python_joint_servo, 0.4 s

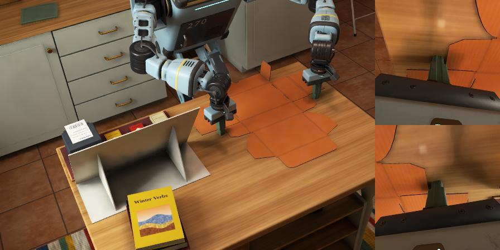R joints 118 31 -94 71 88 -82 33, 626 -220 12, -1 0 -100, 13 -99 0, 0. L joints 121 28 -100 70 93 -79 33, 630 204 12, -1 -1 -100, -15 -99 1, 0. Torso joints 313. Base. Camera 1815 -821 1163, -71 28 -64, 43 90 -9
right.servo_j([2.054, 0.538, -1.645, 1.246, 1.539, -1.435, 0.584])
right.gripper.move(0.000)
left.servo_j([2.114, 0.491, -1.753, 1.218, 1.622, -1.374, 0.575])
left.gripper.move(0.000)
torso.move(0.313)
base.move(0.000, 0.000, 0.000)

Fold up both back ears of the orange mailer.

right.servo_j([2.049, 0.521, -1.645, 1.234, 1.534, -1.432, 0.590])
left.servo_j([2.108, 0.478, -1.751, 1.205, 1.618, -1.371, 0.578])
left.gripper.move(0.001)
